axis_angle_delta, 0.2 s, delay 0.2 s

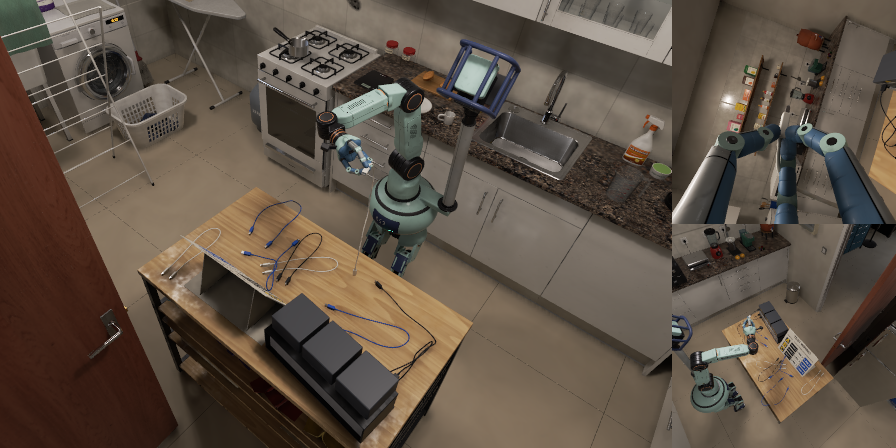R 493 111 625, 38 93 1, -19 9 -98, 4, tips 0 -13 147, 8 5 146, -2 7 143. Base. Camera 1491 717 1574, -57 -40 -72, -62 78 6

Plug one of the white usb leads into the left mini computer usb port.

position: 0.5 -1.1 -1.0; rotation: -0.71 0.70 0.08 0.1; gripper: 0.4; thumb: 0.0 1.8 -1.0; index: -1.9 -1.1 -1.4; middle: 1.2 -1.3 -1.1
base: 0.0 0.0 0.0
